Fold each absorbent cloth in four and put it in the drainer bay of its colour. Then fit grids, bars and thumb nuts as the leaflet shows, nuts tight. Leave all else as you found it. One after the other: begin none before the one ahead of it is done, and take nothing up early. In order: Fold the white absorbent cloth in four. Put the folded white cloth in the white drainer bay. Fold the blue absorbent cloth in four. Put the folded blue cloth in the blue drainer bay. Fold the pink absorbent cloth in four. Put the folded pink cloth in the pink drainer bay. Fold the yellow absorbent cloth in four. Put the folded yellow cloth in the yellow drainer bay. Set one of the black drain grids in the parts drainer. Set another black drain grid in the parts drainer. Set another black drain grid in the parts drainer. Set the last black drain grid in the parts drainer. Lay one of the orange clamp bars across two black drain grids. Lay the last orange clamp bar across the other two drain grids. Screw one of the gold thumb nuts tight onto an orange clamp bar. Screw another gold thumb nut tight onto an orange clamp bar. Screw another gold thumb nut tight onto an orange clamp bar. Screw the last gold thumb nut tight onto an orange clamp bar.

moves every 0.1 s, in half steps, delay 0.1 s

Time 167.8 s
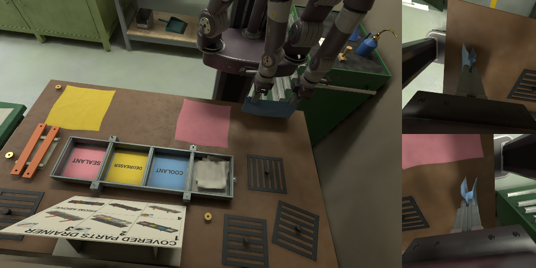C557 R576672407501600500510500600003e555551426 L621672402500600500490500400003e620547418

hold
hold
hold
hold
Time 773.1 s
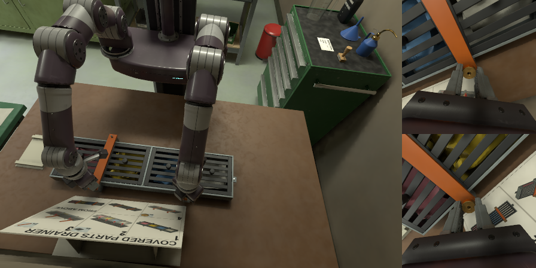C557 R418689311500600500563500423026e422585364 L503689301500600500562500422026e511585355

R502498504498590500500 L502502502500592498500
R502498504500592498500 L502502502500592498500
R502498504500592498500 L502502502500592500500
R502498502500592498500 L502502502498594500500
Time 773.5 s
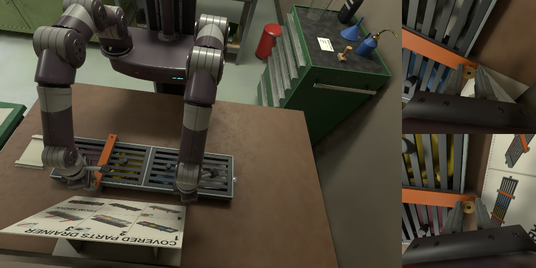C557 R418689311500600500503500400026e422585364 L503689302500600500501500400026e511585355

R502498502500592498500 L502502502498594500500
R502498502498592500500 L502500502500592500500
R502498502498590500500 L502500500500592500500
R502498502498588500500 L502500500500592500500
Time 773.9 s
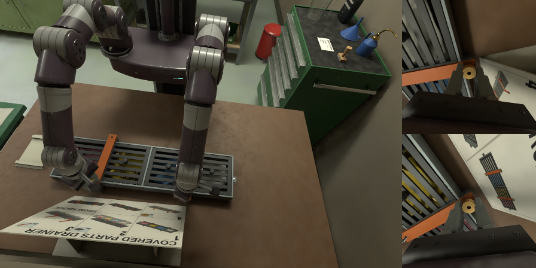C557 R418689311500600500440500420026e422585364 L503689302500600500439500421026e511585355

R502498502498590500500 L502500500498592500500
R502498502500590500500 L502500500498592500500
R502498502500584500500 L502500500500588500500
R502498502498554500500 L502500500500556500500
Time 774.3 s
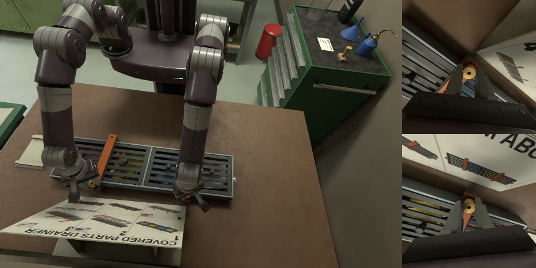C557 R418689312500600501404500471026e422585364 L504689302500600501403500474026e511585355

R502498502498522500500 L502500500498522500500
hold
hold
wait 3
R500498502500500500515 L500500498500500500515
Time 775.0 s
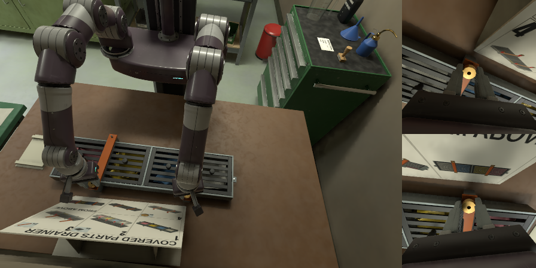C557 R418689312500600500402500481026e422584364 L504689302500600501401500483026e511585355

R500498502500500500511 L500500498500500500511
hold
hold
R500496502500492500500 L500496504498494500500
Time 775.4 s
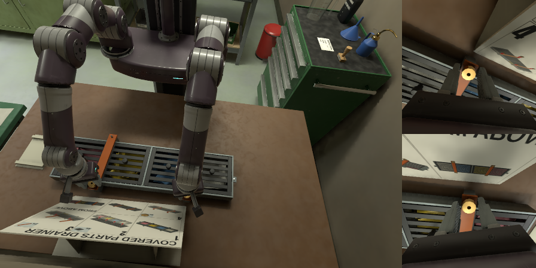C557 R418689311500600500402500481037e422584364 L504689301500600501401500483037e511586354

R500498502500454500500 L500496504498456500500
R500498502500412500500 L500498502500414500500
R500498502500392500500 L500498502500390500500
R500498502500388500500 L500498502500388500500
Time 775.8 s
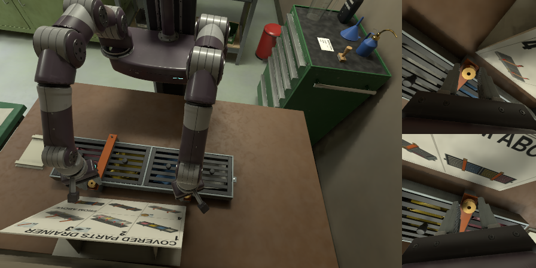C557 R418689311500600500418500442037e422584364 L504689302500600500416500446037e511585355

R500498502500386500500 L500498502500386500500
R500498502500388500500 L500498504500388500500
R500498502500388502500 L500498504500388500500
R500498504500388502500 L500498502500388500500
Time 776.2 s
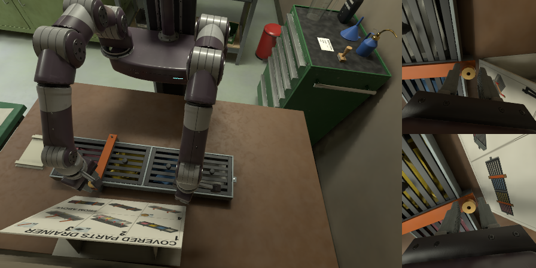C557 R418689311500600500486500401037e422584364 L504689302500600500483500401037e511585355

R500498504500388500500 L500498502500388500500
R500498502500388500500 L500498502500388500500
R500498502500388500500 L500498502500388500500
R500498502500388502500 L500498502500388500500
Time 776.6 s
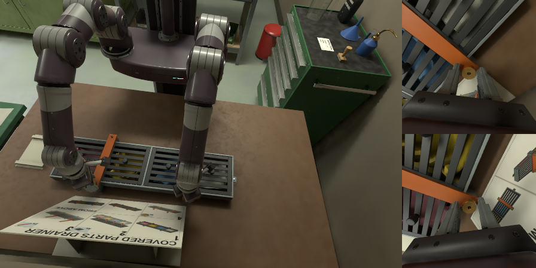C557 R418689311500600500563500422037e422584364 L504689302500600500560500420037e511585355

R500498502500388502500 L500498504500388500500
R500498502502388502500 L500498504500388500500
R500498502502388502500 L500498502500388500500
R500498502500388500500 L500498502500388500500
